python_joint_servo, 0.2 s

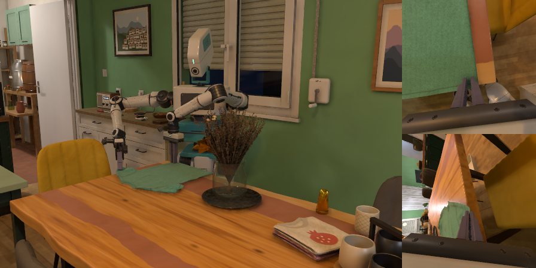R joints 32 85 -66 113 -146 7 -50, 503 -330 773, 74 38 -56, -50 -25 -83, 3. L joints 105 -11 -113 100 -78 62 -107, 296 -99 778, 0 0 -100, -52 -85 0, 11. Torso joints 278. Base. Camera 2194 561 1342, -95 -25 -20, -25 97 0
right.servo_j([0.563, 1.481, -1.155, 1.969, -2.551, 0.116, -0.876])
right.gripper.move(0.003)
left.servo_j([1.835, -0.190, -1.980, 1.738, -1.367, 1.089, -1.866])
left.gripper.move(0.011)
torso.move(0.278)
base.move(0.000, 0.000, 0.000)

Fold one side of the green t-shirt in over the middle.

right.servo_j([0.565, 1.481, -1.156, 1.969, -2.549, 0.118, -0.879])
right.gripper.move(0.000)
left.servo_j([1.834, -0.185, -1.984, 1.742, -1.371, 1.086, -1.867])
left.gripper.move(0.008)
